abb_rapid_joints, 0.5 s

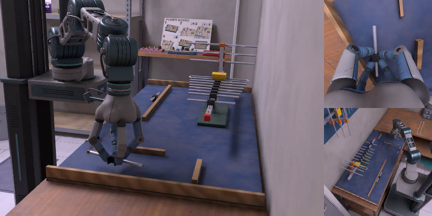R joints 77 -27 58 53 6 68 -83, 426 -577 57, -1 -5 -100, 89 45 -3, 24, tips 0 -27 157, 17 0 153, 0 15 153, -26 0 157. Torso joints 584. Base. Camera 696 -1387 445, -18 94 -29, 98 20 3
MoveAbsJ [77.0,-27.5,57.8,52.7,6.4,67.8,-82.5], vmax, fine, tool0;
g_MoveTo 23.8;
Set_thumb [0.0,-27.5,156.7];
Set_index [17.1,0.0,152.7];
Set_middle [0.0,15.3,152.6];
Set_ring [-26.0,0.0,156.7];
Set_torso [583.8];
Set_base [0.0,0.0,0.0];

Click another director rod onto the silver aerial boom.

MoveAbsJ [82.9,-46.7,36.2,83.1,5.4,59.7,-62.4], vmax, fine, tool0;
g_MoveTo 9.2;
Set_thumb [0.0,-21.3,154.7];
Set_index [16.8,0.0,152.5];
Set_middle [0.0,15.2,152.7];
Set_ring [-15.8,0.0,152.8];
